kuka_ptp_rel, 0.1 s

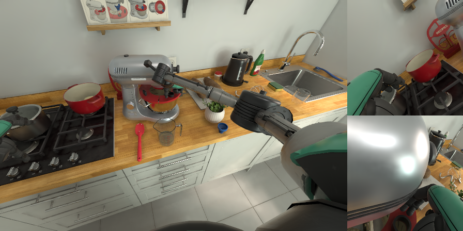R joints 65 27 -65 69 21 -87 106, 654 -230 1099, 29 5 -96, 42 -90 8, 48, tips 15 15 125, 23 77 125, 7 78 125, -10 40 66, -22 39 60. L joints -8 50 9 128 34 -53 23, 479 306 1165, 43 -5 -90, -90 8 -43, 96, tips 15 12 123, 21 -106 124, 4 -106 125, -13 -107 122, -28 -104 102. Torso joints 449. Base. Head -21 43. Camera 77 -28 1513, 68 -26 -69, -35 -94 0

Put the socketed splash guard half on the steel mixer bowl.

R: GRIP(46.1)
